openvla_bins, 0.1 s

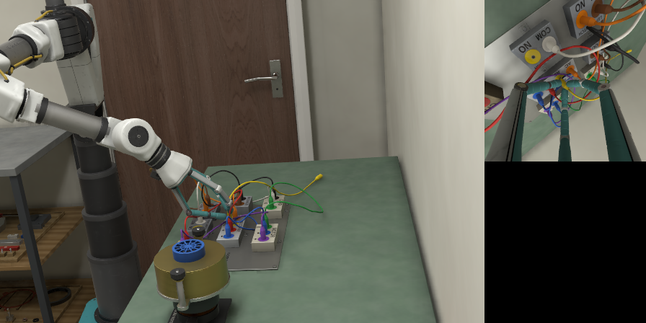R -37 117 1579, 71 59 39, 63 -78 5, 11, tips 0 -15 200, 9 4 198, -9 4 198. Base. Camera 664, -11 -94 -31

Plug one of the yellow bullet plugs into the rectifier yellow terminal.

132 127 128 128 128 128 0 128 128 128 128 128 128 128 128 128 128 128 128
